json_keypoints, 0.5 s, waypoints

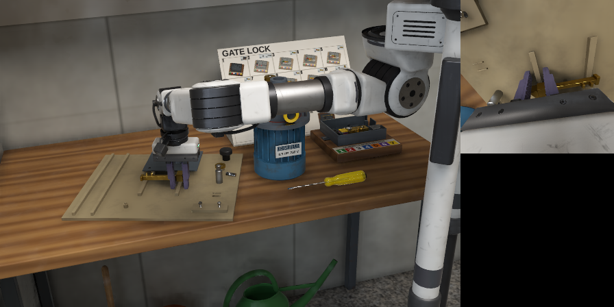R 751 36 21, 0 0 -100, 92 40 0, 24. Base. Camera 10 1050 663, 46 -79 -41, -88 -48 -5
{"arm": {"points": [751.2, 36.4, 140.5, 731.4, 27.6, 20.5, 771.5, 45.2, 20.6]}, "base": [0.0, 0.0, 0.000]}

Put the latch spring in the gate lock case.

{"arm": {"points": [750.8, 36.9, 140.8, 740.9, 31.9, 20.7, 761.7, 41.0, 20.8]}}
